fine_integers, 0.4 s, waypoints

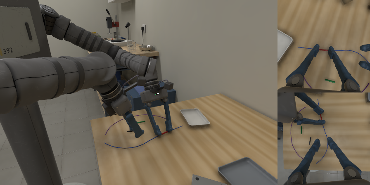R 532 -56 66, 33 27 -91, 62 -78 0, 28. L 624 19 20, 32 -39 -87, -78 -62 0, 35. Camera 639 -516 418, -18 89 -41, 98 19 -2
53219,-5610,6556,-27685,-9674,-6124,2795,62406,1898,1953,25563,-12294,6889,3452

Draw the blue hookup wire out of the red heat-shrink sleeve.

53232,-5622,6550,-27688,-9675,-6125,2849,62400,1920,2738,25577,-12297,6892,3186
